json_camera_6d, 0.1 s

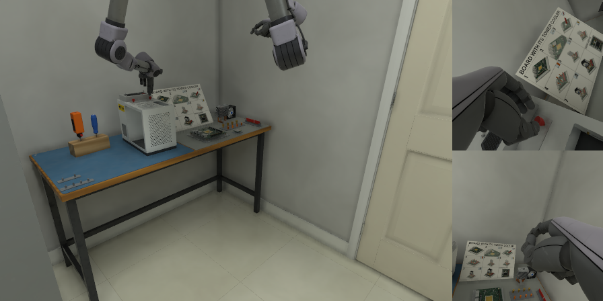R 142 -507 1281, -52 60 60, -17 -77 62, 0, tips 33 78 95, 26 110 121, 5 40 64, -11 38 58, -27 36 55. L -432 -332 1580, -12 86 50, 13 51 -85, 20, tips 15 -30 124, 22 -64 125, 5 -66 125, -11 -40 64, -27 -38 57. Base. Camera 1353, 1 -92 -38
{"right": {"position": [0.142, -0.507, 1.281], "rotation": [-0.834, -0.222, -0.505, -0.171, -0.767, 0.618], "gripper": 0.000, "thumb": [0.033, 0.078, 0.095], "index": [0.026, 0.110, 0.121], "middle": [0.005, 0.040, 0.064], "ring": [-0.011, 0.038, 0.058], "little": [-0.027, 0.036, 0.055]}, "left": {"position": [-0.432, -0.332, 1.580], "rotation": [0.983, 0.038, 0.177, 0.133, 0.511, -0.849], "gripper": 0.020, "thumb": [0.015, -0.030, 0.124], "index": [0.022, -0.064, 0.125], "middle": [0.005, -0.066, 0.125], "ring": [-0.011, -0.040, 0.064], "little": [-0.027, -0.038, 0.057]}, "base": [0.000, 0.000, 0.000]}

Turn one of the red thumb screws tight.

{"right": {"position": [0.143, -0.507, 1.281], "rotation": [-0.834, -0.222, -0.505, -0.171, -0.767, 0.619], "gripper": 0.000, "thumb": [0.033, 0.078, 0.095], "index": [0.026, 0.110, 0.121], "middle": [0.005, 0.040, 0.064], "ring": [-0.011, 0.038, 0.058], "little": [-0.027, 0.035, 0.055]}, "left": {"position": [-0.432, -0.330, 1.582], "rotation": [0.953, -0.044, 0.301, 0.280, 0.513, -0.811], "gripper": 0.020, "thumb": [0.015, -0.030, 0.124], "index": [0.022, -0.064, 0.125], "middle": [0.005, -0.066, 0.125], "ring": [-0.011, -0.041, 0.064], "little": [-0.027, -0.038, 0.058]}, "base": [0.000, 0.000, 0.000]}
